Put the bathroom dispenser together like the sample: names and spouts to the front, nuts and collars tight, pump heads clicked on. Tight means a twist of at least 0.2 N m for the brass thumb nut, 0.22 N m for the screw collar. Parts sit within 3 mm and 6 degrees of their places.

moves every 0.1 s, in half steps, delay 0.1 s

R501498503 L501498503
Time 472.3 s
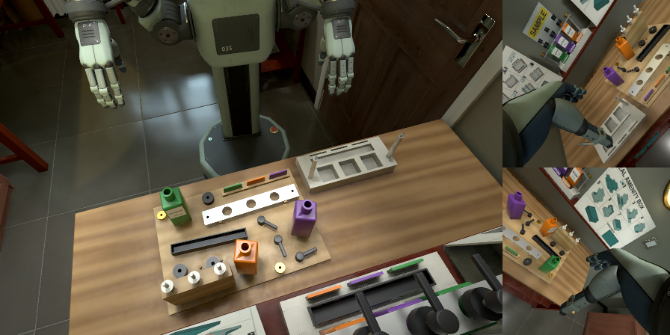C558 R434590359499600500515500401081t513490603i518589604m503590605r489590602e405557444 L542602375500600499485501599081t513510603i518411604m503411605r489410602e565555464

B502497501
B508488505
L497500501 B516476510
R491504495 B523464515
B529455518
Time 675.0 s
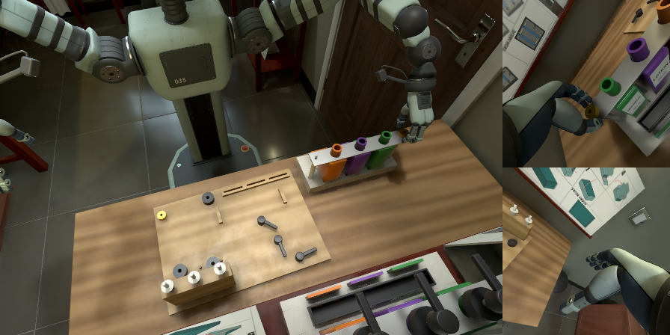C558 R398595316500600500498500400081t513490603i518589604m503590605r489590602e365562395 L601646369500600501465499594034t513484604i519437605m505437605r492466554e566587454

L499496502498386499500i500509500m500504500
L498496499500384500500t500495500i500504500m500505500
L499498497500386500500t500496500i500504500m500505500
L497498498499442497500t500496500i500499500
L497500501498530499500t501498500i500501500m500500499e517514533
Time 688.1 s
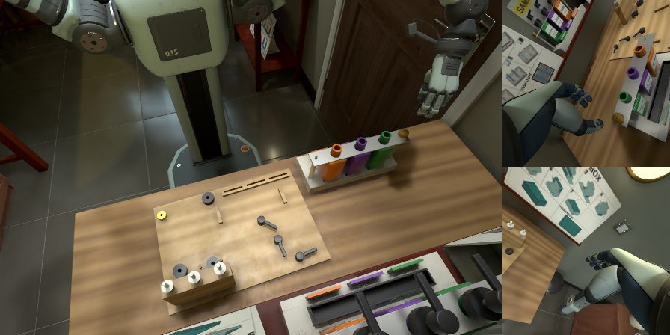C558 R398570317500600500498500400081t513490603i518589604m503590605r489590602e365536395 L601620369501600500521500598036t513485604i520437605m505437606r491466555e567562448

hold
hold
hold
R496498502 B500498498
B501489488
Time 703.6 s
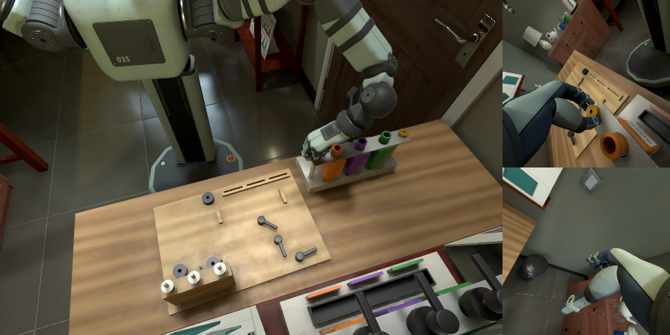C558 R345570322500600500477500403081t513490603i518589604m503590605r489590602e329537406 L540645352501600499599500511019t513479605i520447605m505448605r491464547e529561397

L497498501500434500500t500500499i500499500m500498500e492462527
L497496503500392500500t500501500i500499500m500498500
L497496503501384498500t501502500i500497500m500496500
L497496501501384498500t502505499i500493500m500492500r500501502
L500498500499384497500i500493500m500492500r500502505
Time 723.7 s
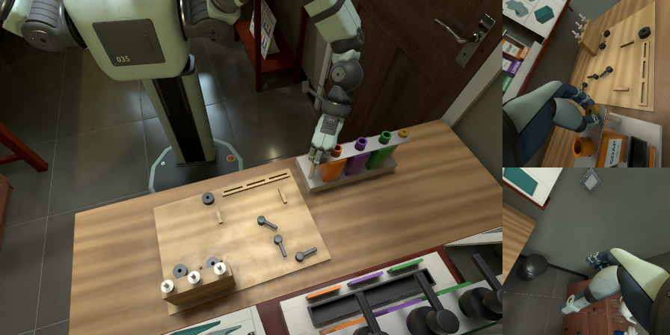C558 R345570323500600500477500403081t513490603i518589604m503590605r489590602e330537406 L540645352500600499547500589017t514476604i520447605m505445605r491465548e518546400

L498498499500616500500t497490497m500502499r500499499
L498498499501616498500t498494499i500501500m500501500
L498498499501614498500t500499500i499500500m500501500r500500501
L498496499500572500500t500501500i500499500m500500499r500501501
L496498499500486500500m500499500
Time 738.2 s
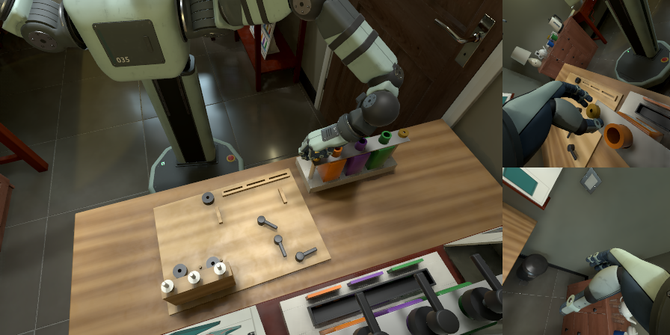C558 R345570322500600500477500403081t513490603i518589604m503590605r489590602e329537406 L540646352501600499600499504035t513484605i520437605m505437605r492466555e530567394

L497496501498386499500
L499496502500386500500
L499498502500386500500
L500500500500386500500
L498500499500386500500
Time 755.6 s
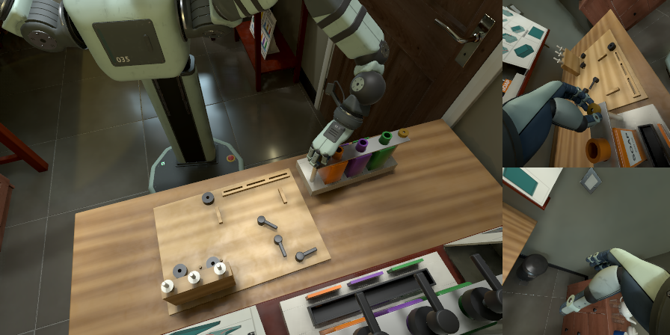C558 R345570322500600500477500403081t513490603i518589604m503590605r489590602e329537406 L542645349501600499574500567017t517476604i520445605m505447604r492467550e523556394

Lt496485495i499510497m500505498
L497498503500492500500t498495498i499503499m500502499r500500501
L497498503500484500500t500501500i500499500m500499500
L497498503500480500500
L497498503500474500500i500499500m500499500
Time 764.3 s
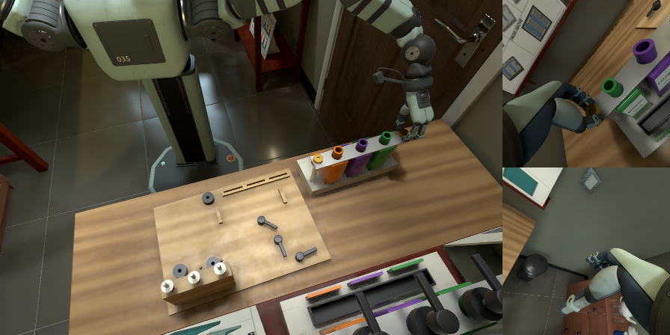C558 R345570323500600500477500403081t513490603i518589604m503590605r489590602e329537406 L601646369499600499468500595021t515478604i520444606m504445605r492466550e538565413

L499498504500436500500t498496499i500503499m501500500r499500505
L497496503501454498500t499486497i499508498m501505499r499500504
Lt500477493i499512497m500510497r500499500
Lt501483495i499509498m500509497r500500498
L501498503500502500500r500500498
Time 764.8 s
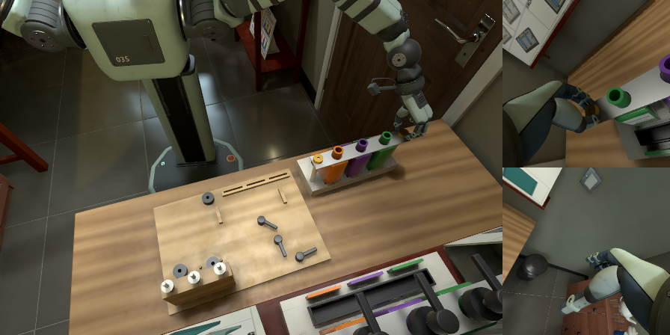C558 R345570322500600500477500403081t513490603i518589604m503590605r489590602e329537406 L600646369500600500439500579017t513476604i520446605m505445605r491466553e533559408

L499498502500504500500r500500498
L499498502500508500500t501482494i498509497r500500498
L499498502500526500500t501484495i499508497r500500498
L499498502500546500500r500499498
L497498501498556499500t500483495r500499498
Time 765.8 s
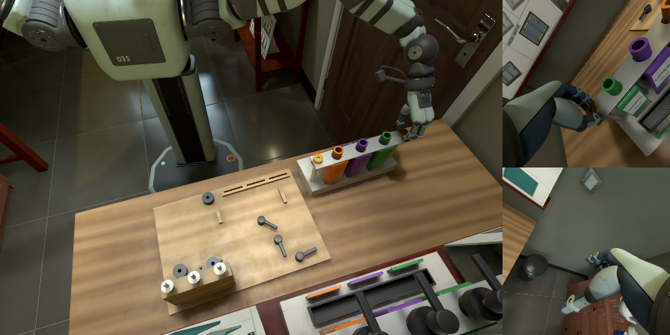C558 R345570323500600500477500403081t513490603i518589604m503590605r489590602e329537406 L601646369500600500479500598017t518476604i519446605m505447604r491464547e541569415

Lt497483494i499509497m500506497
L496498500499496502500t498494498i500503499m500502499
L496498500500490500500t500501500i500499500m500499500r500501501
L497498501500486500500
L497498503500486500500t500501500i500499500m500499500
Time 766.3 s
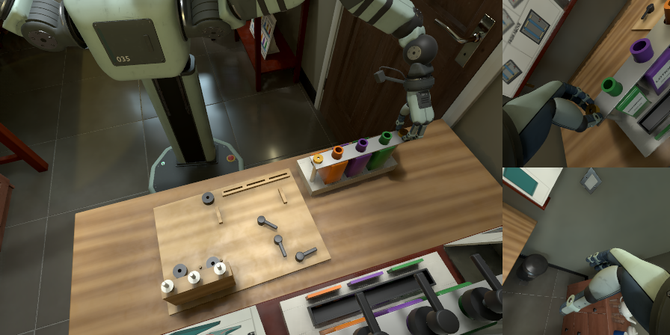C558 R345570323500600500477500403081t513490603i518589604m503590605r489590602e329537406 L601646369500600500474500597019t518477604i519444605m504446605r491464547e540567414

L497498503498488499500i500499500m500499500
L497498503500490500500t500503500i500497500m500497500
L499496502500494500500t498506500i500494500m501492500r500501502
Lt497506500i500494500m501492500r500501504
L499498502t496504500r500502505
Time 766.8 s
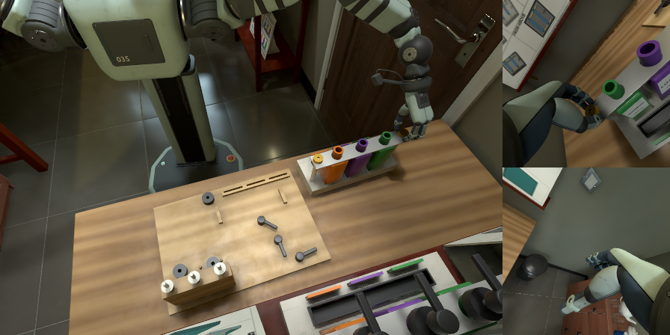C558 R345570323500600500477500403081t513490603i518589604m503590605r489590602e329537406 L600646369499600499466500594029t517481604i519440605m505440605r491465549e539565413

Lm500498500r500501505
Lt497501500r500500504
hold
L496488500
L494470500
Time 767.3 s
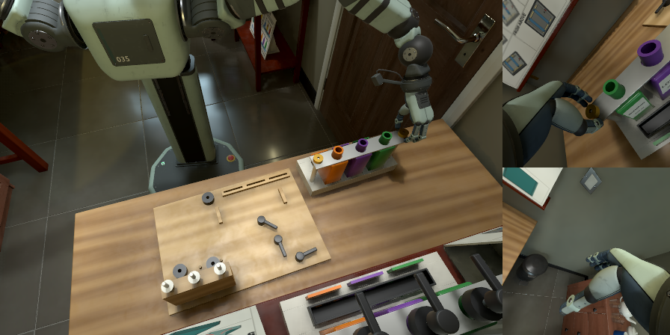C558 R345570323500600500477500403081t513490603i518589604m503590605r489590602e329537406 L601646369499600499466500594035t513484604i519437605m505436605r492466555e538565413

L480454490t500497500i500503500m500503500
L459446473t500495500i500505500m500504500
L437454458m500504500
L420470446t500497500i500503500m500504500
L414488439t500495499i500502500m500502500
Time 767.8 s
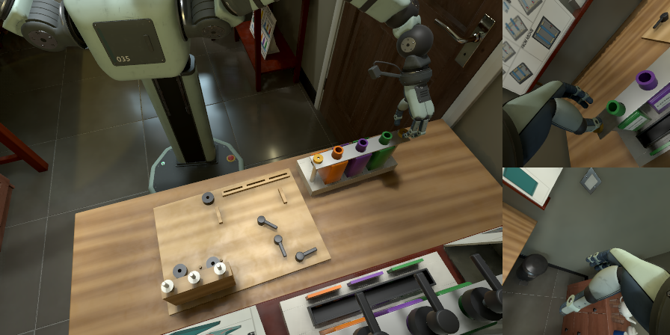C558 R345570323500600500477500403081t513490603i518589604m503590605r489590602e329537406 L591635362500600499466501594026t513480604i519442605m505440605r491466555e529553407

L410494438500502500500t499500500m500500501
L410496438t500498500m500501500
L409494437t501492498i500505499m500505499r500500499
L408496439t500499500i500501500m500501500r500500501
L408494439t500502500i500499500
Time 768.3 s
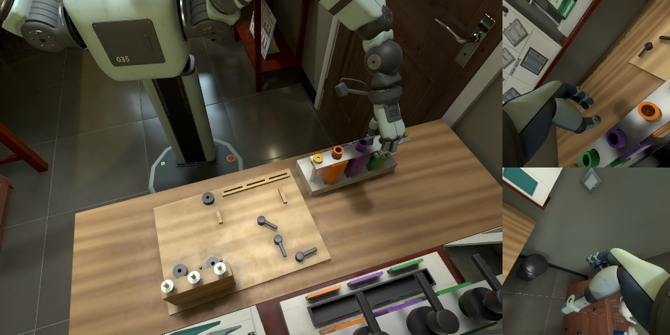C558 R345570322500600500477500403081t513490603i518589604m503590605r489590602e329537406 L568634345500600499467501594017t513474603i519445605m505444605r491466555e513545395

L410496438500502500500r500500501
L410496438t500503501
L410496438
L410494438
L412494438
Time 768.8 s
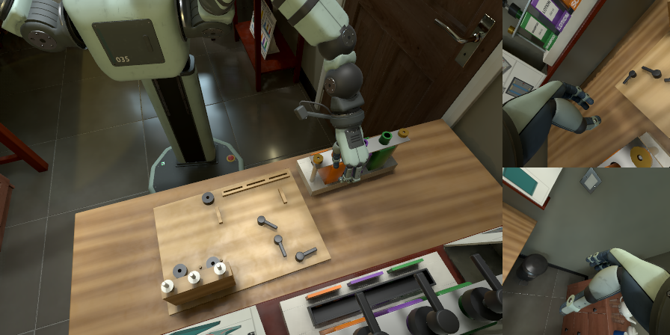C558 R345570322500600500477500403081t513490603i518589604m503590605r489590602e329537406 L545633329500600499468501595023t513478604i519443605m505443605r491466556e496542387

L410496438500502500500
L410496438
L412496438
L412494438
L412496438
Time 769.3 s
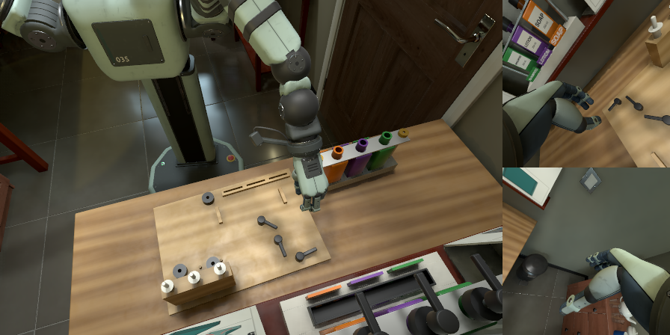C558 R345570322500600500477500403081t513490603i518589604m503590605r489590602e329537406 L524632313500600499469500595023t513478605i519443605m505443605r491466556e483543382

L410496438501502498500
L412496438
L412494438
L412496438
L416498440
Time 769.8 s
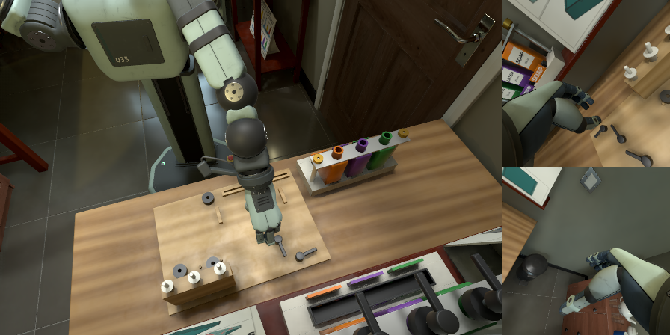C558 R345570322500600500477500403081t513490603i518589604m503590605r489590602e329537406 L498631295501600500469500595023t513478605i519443605m505443605r491466556e467549376

L426500446
L441502458
L458506471
L476508484498502499500
L490508494
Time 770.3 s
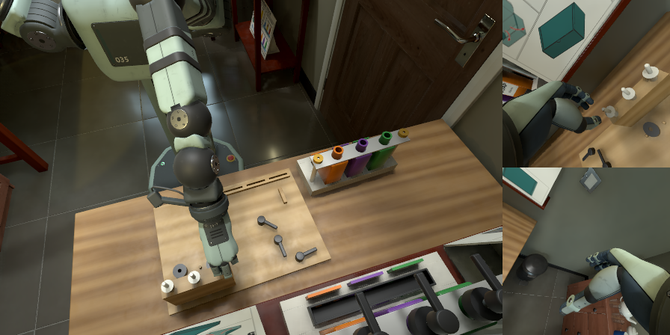C558 R345570322500600500477500403081t513490603i518589604m503590605r489590602e329537406 L482632284501600500469500595023t513478605i519443605m505443605r491466556e463555372

Le510506495
hold
hold
hold
L501500503
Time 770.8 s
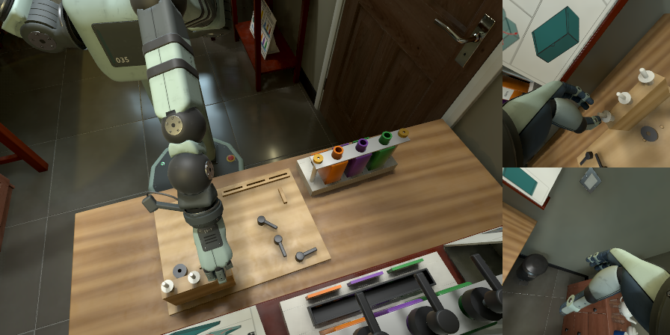C558 R345570322500600500477500403081t513490603i518589604m503590605r489590602e329537406 L481633283501600500470501595023t513478605i519443605m505443605r491466556e463555372

hold
hold
L503500503
hold
L503500503
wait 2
L502512505501500503500t500497500i500503500m500503500
L504526506t500495499i500501500m500502499r500500499
L502534505t500498500m500501500
L501530503t500496500i500503500m500503500
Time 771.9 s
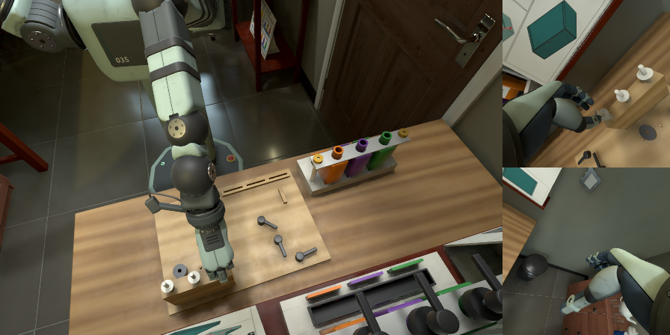C558 R345570323500600500477500403081t513490603i518589604m503590605r489590602e329537406 L481636283500600500470500595019t513476604i519445605m505445605r491466556e464557371

L501522503i500504500m500504500
L501514503t500496500i500504500m500505500r500500501
Lt500496500i500504500m500505500
L501500503t500496500i500504500m500504500
Lt500496500i500505500m500505500
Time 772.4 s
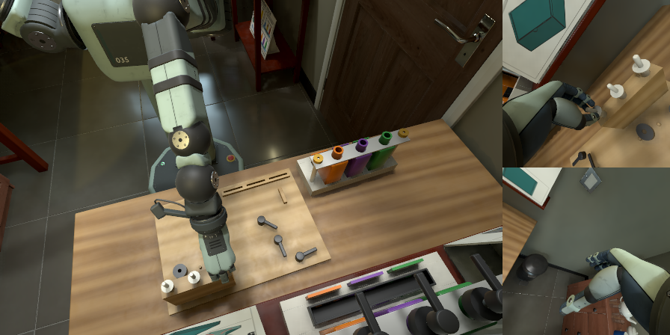C558 R345570322500600500477500403081t513490603i518589604m503590605r489590602e329537406 L481642283500600500470500595008t513471604i520450605m505450605r491466556e464559369

Lt500496500i500505500m501505500
Lt500496500i500505500m501505500
Lt499500500i500505500m501500500
Lt500495498i500502499m499502499r500500499
Lt500491497i499502498m499503498r500500497
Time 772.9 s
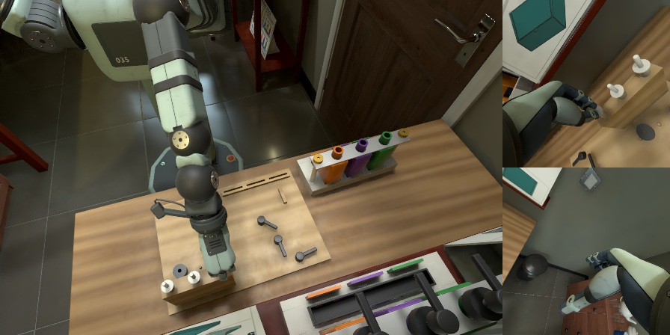C558 R345570322500600500477500403081t513490603i518589604m503590605r489590602e329537406 L481642283500600500470500595002t513469605i520455606m506454606r491466556e464559369

Lt501492497
Lt501494498m500504498
Lt500495499r500500498
Lm500503499r500500498
Li500503500r500500498
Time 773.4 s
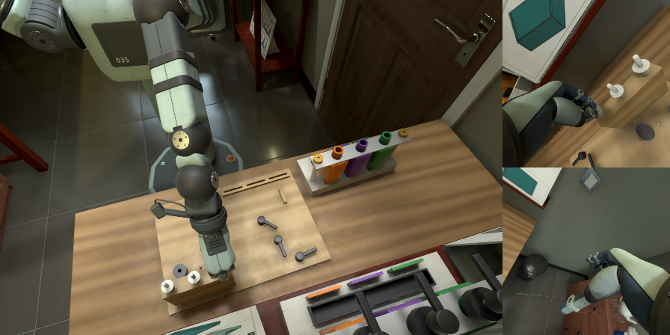C558 R345570322500600500477500403081t513490603i518589604m503590605r489590602e329537406 L481642283500600500470500595000t513467605i520454605m505455605r492466552e464559369

hold
hold
L501498503
Lt500494498i499503499r500499499
hold
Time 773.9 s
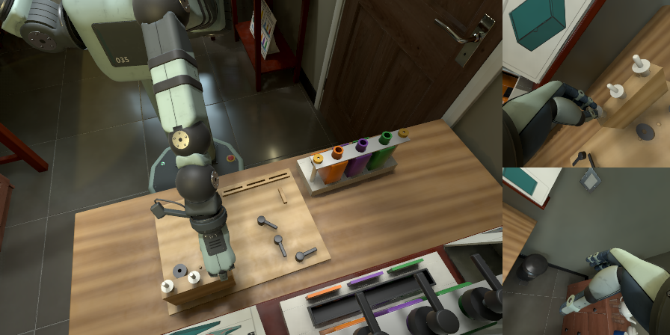C558 R345570322500600500477500403081t513490603i518589604m503590605r489590602e329537406 L481642283500600500470500595000t513467605i520455606m505454606r492466551e464559369

hold
L501478503
L502454501
L502428501
L501410503
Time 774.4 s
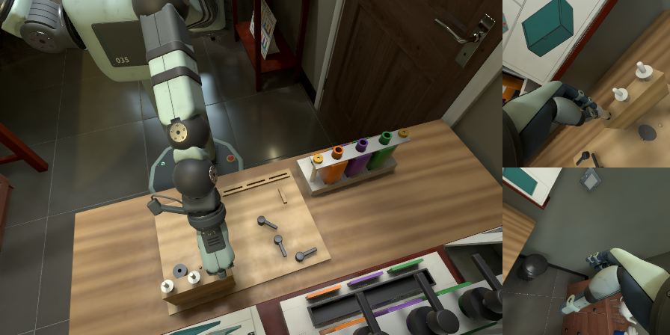C558 R345570322500600500477500403081t513490603i518589604m503590605r489590602e329537406 L481636283500600500470500595000t513467605i520455606m505454606r492465550e464557371

L501394503
L503388503
L506386507
L515392512
L543424534
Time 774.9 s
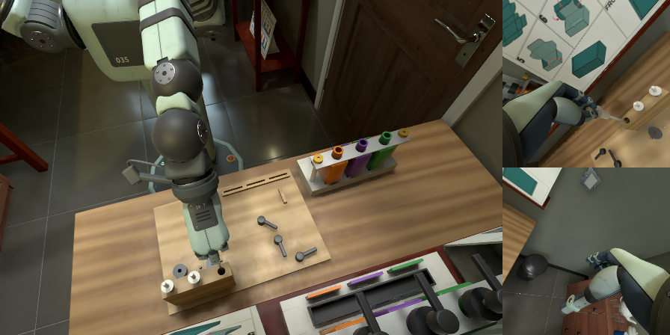C558 R345570322500600500477500403081t513490603i518589604m503590605r489590602e329537406 L482606284500600500470500595000t513467605i520455606m505454606r492465550e466545380

L572462558
L590488571
L594494573
L592498572e530474533
L590498571
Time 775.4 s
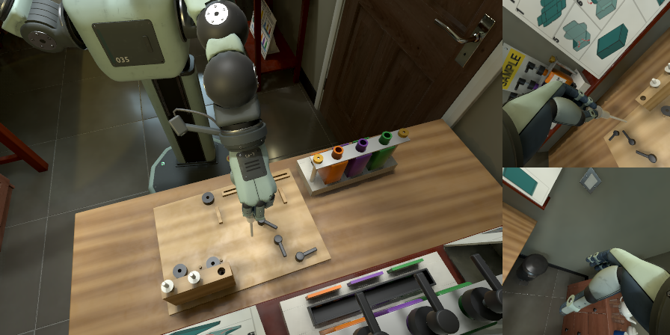C558 R345570323500600500477500403081t513490603i518589604m503590605r489590602e329537406 L503601300500600500470500595000t513467605i520455606m505454606r492465550e474536390

L590498573
L590496573
L592496572
L592498572
L590498573
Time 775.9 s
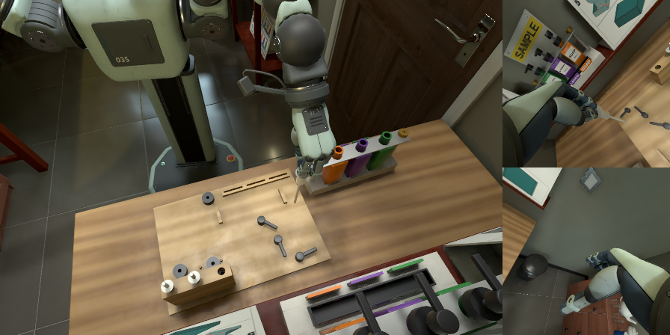C558 R345570323500600500477500403081t513490603i518589604m503590605r489590602e329537406 L527600319500600500470500595000t513467605i520455606m505454606r492465550e485531400

L590496573
L590496573
L590498571
L590498571e541508511
L590498571e534514496
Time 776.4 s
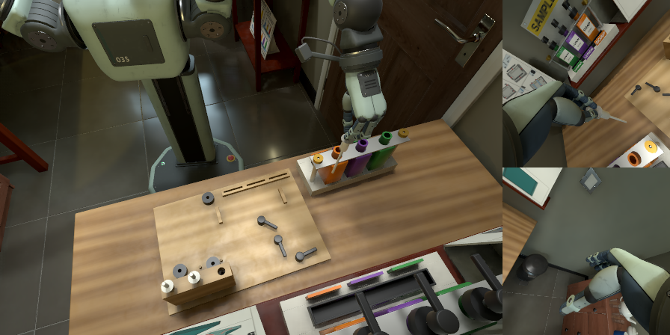C558 R345570323500600500477500403081t513490603i518589604m503590605r489590602e329537406 L551600337500600500470500595000t513467605i520455606m505454606r492465550e497531408

L589496570e539518494
L589496571e551520507
L588496572e560522512
L590496573e563526520
L581498568e561530519
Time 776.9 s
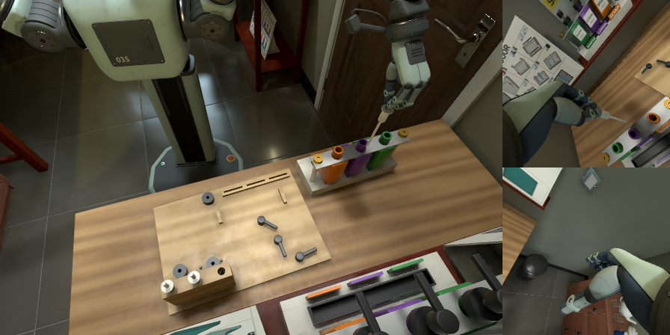C558 R345570322500600500477500403081t513490603i518589604m503590605r489590602e329537406 L575599355500600500470500595000t513467605i520455606m505454606r492465550e511536410

L568500556e554530521
L551500541e542524518
L532502527e528518515
L515502517
L505502508
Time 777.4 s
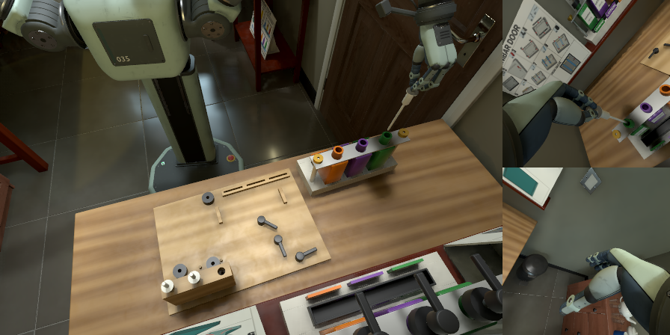C558 R345570323500600500477500403081t513490603i518589604m503590605r489590602e329537406 L587600365500600500470500595000t513467605i520455606m505454606r492465550e521541415

L500502504
L499504504
hold
L499500502498500499500
hold
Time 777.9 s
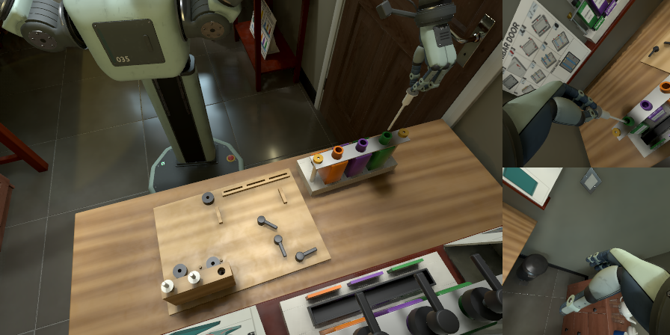C558 R345570322500600500477500403081t513490603i518589604m503590605r489590602e329537406 L587601365500600500470500595000t513467605i520455606m505454606r492465550e521542415

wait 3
L495496502
hold
L495496502
hold
L497498501
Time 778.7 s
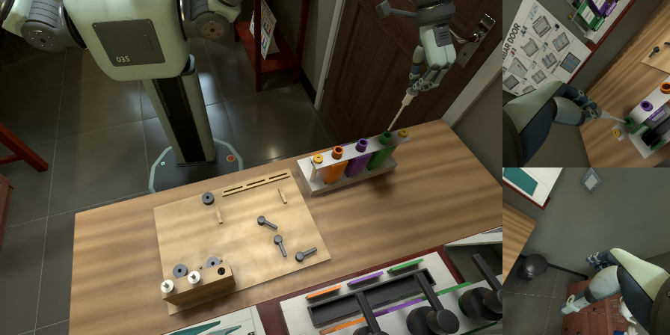C558 R345570323500600500477500403081t513490603i518589604m503590605r489590602e329537406 L587601365500600500470500595000t513467605i520455606m505454606r492465550e521541415

hold
L497500501
L497504501
L498506499
L498508499
L498508499
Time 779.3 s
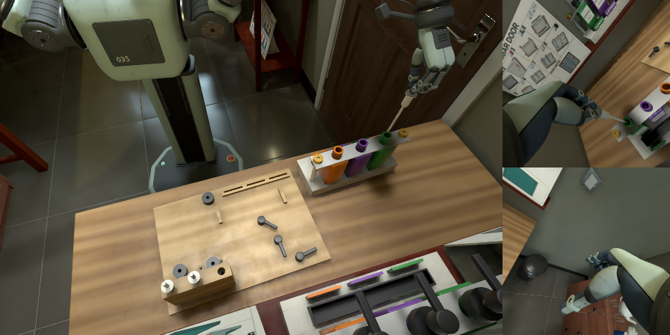C558 R345570323500600500477500403081t513490603i518589604m503590605r489590602e329537406 L587602365500600499470501595000t513467605i520455606m505454606r492465550e521542414

L497510501
L497516503
L499528504
L499528504
L499516502
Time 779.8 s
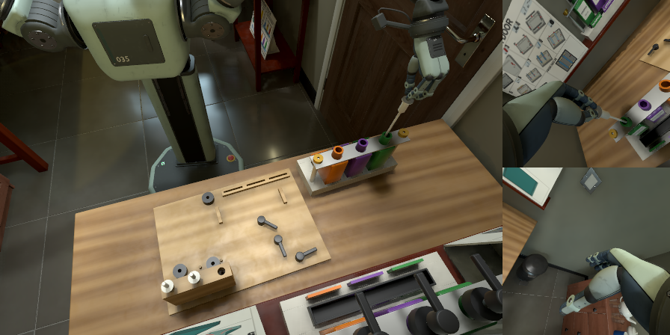C558 R345570323500600500477500403081t513490603i518589604m503590605r489590602e329537406 L587608365500600500470500595000t513467605i520455606m505454606r492465550e521543412

hold
hold
hold
L497514503
L499534504498500499500
L500554506
